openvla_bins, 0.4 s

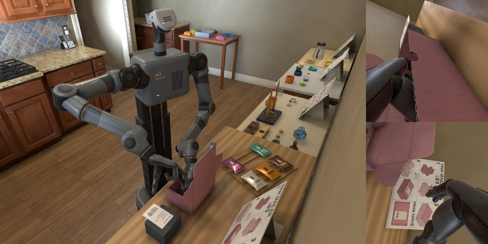R -48 242 868, 17 98 -11, 97 -15 21, 96, tips 17 -13 122, 29 106 123, 6 107 125, -13 40 67. L 51 348 1211, 40 89 23, 51 -43 75, 43, tips 15 -7 124, 27 -87 125, 6 -45 63, -13 -42 57. Base. Camera 971, -2 -84 -54

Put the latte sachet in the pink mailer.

128 128 128 128 128 128 255 128 128 128 128 128 128 128 128 128 128 128 128 128 111 117 128 128 128 126 127 134 128 128 121 128 128 128 128 128 128 128 128 128 128
